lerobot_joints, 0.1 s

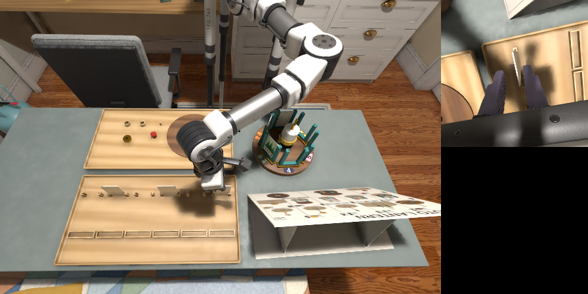R joints -46 92 95 88 95 98 -148, 788 69 926, -8 23 -97, 96 28 -1, 24. Torso joints 679. Base. Camera 1018 111 1509, -50 -11 -86, -25 97 2
{"j1.pos": -45.8, "j2.pos": 92.1, "j3.pos": 94.5, "j4.pos": 88.3, "j5.pos": 94.7, "j6.pos": 97.9, "j7.pos": -148.2, "grip.pos": 22, "t1.pos": 678.7, "forward.pos": 0.0, "left.pos": 0.0, "turn_left.pos": 0.0}

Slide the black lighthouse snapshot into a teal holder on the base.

{"j1.pos": -45.8, "j2.pos": 91.3, "j3.pos": 95.3, "j4.pos": 88.3, "j5.pos": 95.5, "j6.pos": 96.9, "j7.pos": -148.4, "grip.pos": 22, "t1.pos": 678.7, "forward.pos": 0.0, "left.pos": 0.0, "turn_left.pos": 0.0}
